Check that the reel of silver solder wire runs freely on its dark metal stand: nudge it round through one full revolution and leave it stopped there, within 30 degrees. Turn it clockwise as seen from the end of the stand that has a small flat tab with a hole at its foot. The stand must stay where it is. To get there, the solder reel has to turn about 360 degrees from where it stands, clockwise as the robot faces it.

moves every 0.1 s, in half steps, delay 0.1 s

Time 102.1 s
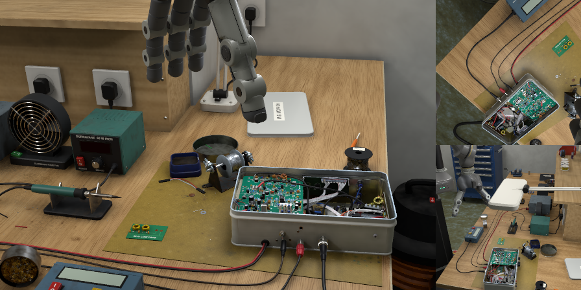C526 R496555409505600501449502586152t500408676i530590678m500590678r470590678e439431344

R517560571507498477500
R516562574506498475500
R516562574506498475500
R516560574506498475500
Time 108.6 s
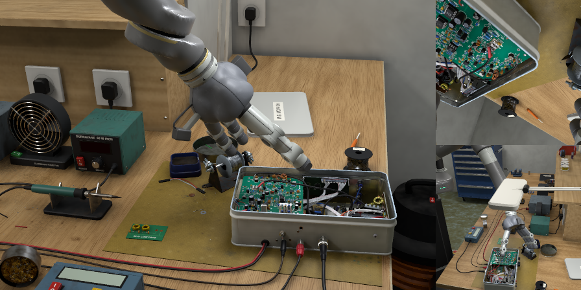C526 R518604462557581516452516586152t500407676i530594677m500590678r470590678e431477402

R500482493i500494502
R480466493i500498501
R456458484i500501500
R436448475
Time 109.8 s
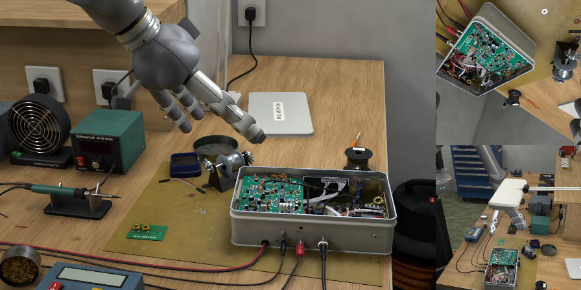C526 R498586450557581516452517586152t500407676i530591678m500590678r470590678e413457391

R499498498
hold
hold
hold
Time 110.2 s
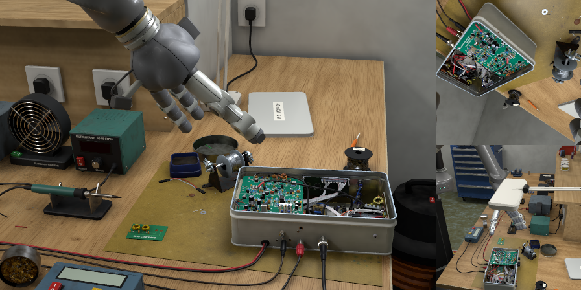C526 R498585450557581516452517586152t500407676i530591678m500590678r470590678e413457391

hold
hold
hold
hold
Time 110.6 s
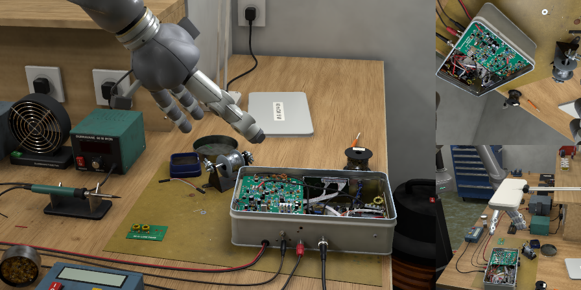C526 R498585450557581516452517586152t500407676i530591678m500590678r470590678e413457391

hold
hold
hold
hold
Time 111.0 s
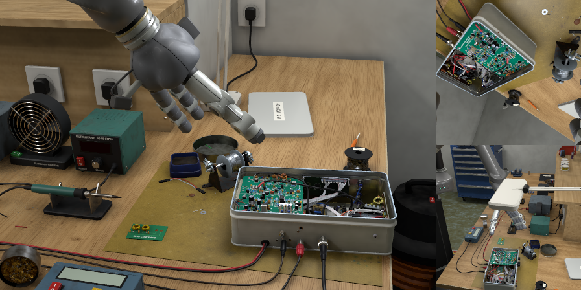C526 R498585450557581516452517586152t500407676i530591678m500590678r470590678e413457391

done
